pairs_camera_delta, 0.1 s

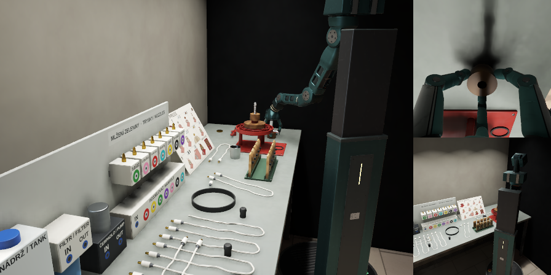R 417 -29 2190, 0 96 28, 68 20 -70, 51, tips 0 -34 152, 29 17 152, -29 17 152. Base. Camera 637, -1 -96 -29

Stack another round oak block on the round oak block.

position x=+0 y=+0 z=+0 grip=-17 thumb thumb_x=+0 thumb_y=+17 thumb_z=-6 index index_x=-21 index_y=-12 index_z=-9 middle middle_x=+21 middle_y=-12 middle_z=-9 | base forward=+0 left=+0 turn_left=+0.0
